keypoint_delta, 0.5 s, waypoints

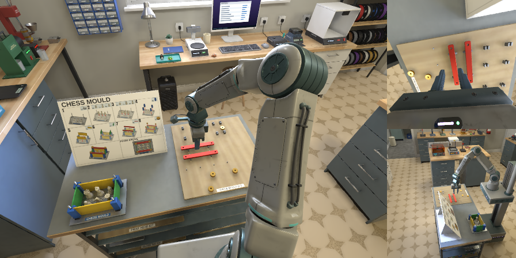R 12 631 542, 0 100 0, -13 0 99, 32. Base. Camera 747, 0 71 71, 100 0 0

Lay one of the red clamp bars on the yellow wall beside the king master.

R522551510503500501496500500 B500500500
